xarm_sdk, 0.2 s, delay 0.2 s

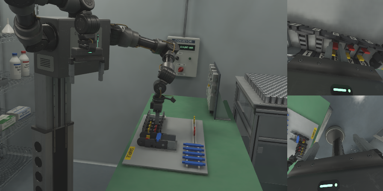R 391 -260 408, 0 0 -100, -33 -94 0, 110. L 336 378 56, 0 0 -100, 47 -88 0, 17. Base. Camera 1267 -1162 687, -54 80 -26, 82 57 6
right.set_servo_cartesian([390.6, -259.9, 408.1, -179.8, -0.2, -19.5])
right.set_gripper_position(850)
left.set_servo_cartesian([336.4, 378.4, 55.7, -179.9, -0.1, 27.8])
left.set_gripper_position(129)
base.move(0.0, 0.0, 0.0)

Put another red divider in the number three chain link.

right.set_servo_cartesian([390.3, -260.1, 408.2, -179.8, -0.2, -19.5])
left.set_servo_cartesian([337.1, 377.8, 48.9, -179.9, -0.1, 27.8])
left.set_gripper_position(0)
